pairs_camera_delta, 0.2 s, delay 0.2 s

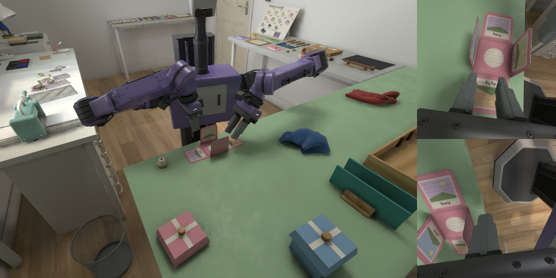R -49 -46 801, 16 73 66, -46 -54 71, 0. L 87 -23 782, -52 81 29, -47 -55 70, 32. Base. Camera 519, -1 -79 -61

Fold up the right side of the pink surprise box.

R: position x=-50 y=+81 z=-63 rotation rx=-3.6 ry=-4.7 rz=+6.1 | L: position x=-23 y=+13 z=-49 rotation rx=+4.0 ry=+2.1 rz=-1.8 grip=-9 | base forward=+0 left=+0 turn_left=+0.0
